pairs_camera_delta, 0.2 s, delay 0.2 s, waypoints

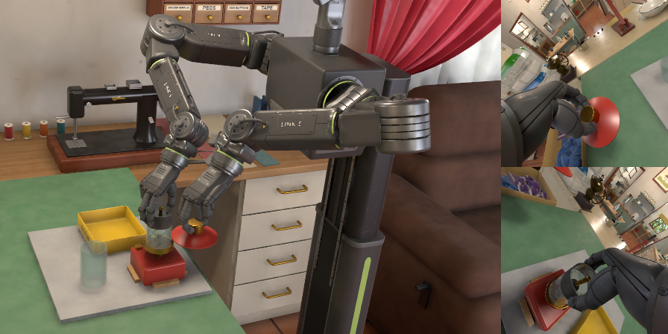R -203 108 1542, -11 90 42, -59 28 -76, 51, tips 13 8 105, 20 71 105, 5 70 105, -8 34 53, -17 33 48. L -103 108 1324, -10 90 42, 72 -23 66, 25, tips 13 -21 104, 20 -59 105, 6 -57 105, -9 -36 47, -18 -35 43. Base. Camera 1793, 11 -90 -42

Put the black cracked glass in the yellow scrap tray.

R: position x=+4 y=-35 z=-17 rotation rx=-0.1 ry=+0.5 rz=+0.3 grip=-15 thumb thumb_x=+0 thumb_y=+9 thumb_z=-1 index index_x=+0 index_y=-4 index_z=+0 middle middle_x=+0 middle_y=-5 middle_z=-1 ring ring_x=+0 ring_y=+0 ring_z=-2 little little_x=+0 little_y=+0 little_z=-3 | L: position x=+0 y=+0 z=-1 rotation rx=+0.0 ry=-0.1 rz=-0.2 grip=-14 thumb thumb_x=+1 thumb_y=-17 thumb_z=-5 index index_x=-2 index_y=+10 index_z=-3 middle middle_x=+0 middle_y=+8 middle_z=-3 ring ring_x=+0 ring_y=+0 ring_z=+0 little little_x=+1 little_y=+2 little_z=+2 | base forward=+0 left=+0 turn_left=+0.0
